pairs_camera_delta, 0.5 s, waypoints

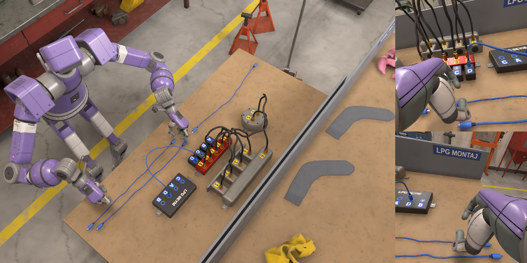R -379 272 1624, 36 31 88, 55 69 -47, 14, tips 17 27 106, 17 68 108, 6 43 74, -10 40 66. L -97 31 1846, -14 80 58, -91 -34 25, 14, tips 18 -27 106, 17 -67 108, 6 -44 74, -10 -40 66. Base. Camera 1639, -3 -55 -84

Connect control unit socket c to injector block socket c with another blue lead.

R: position x=-92 y=+116 z=+2 rotation rx=-16.0 ry=-24.0 rz=-4.5 grip=-1 thumb thumb_x=+0 thumb_y=+0 thumb_z=+0 index index_x=+0 index_y=+0 index_z=+0 middle middle_x=+0 middle_y=+0 middle_z=+0 ring ring_x=+0 ring_y=+0 ring_z=+0 | L: position x=-17 y=-18 z=+14 rotation rx=+20.3 ry=+17.0 rz=+4.1 grip=+1 thumb thumb_x=+0 thumb_y=+0 thumb_z=+1 index index_x=+1 index_y=+0 index_z=+0 middle middle_x=+0 middle_y=+0 middle_z=+0 ring ring_x=+0 ring_y=+0 ring_z=-1 | base forward=+0 left=+0 turn_left=+0.0
